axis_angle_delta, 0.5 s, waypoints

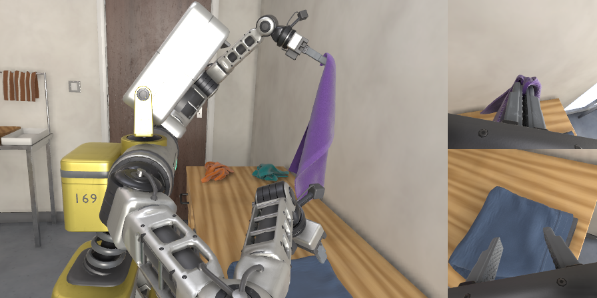R 410 -121 976, 52 43 -74, 64 -77 0, 60. L 548 279 1392, 85 -25 -47, -28 -96 0, 3. Base. Camera 149 -769 1363, 9 97 -24, 100 -8 5

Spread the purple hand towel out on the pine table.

right position: 0.0 -0.1 0.0
left position: 0.1 -0.3 0.0; rotation: 0.36 -0.25 -0.90 0.1; gripper: 0.1
base: 0.0 0.0 -11.3
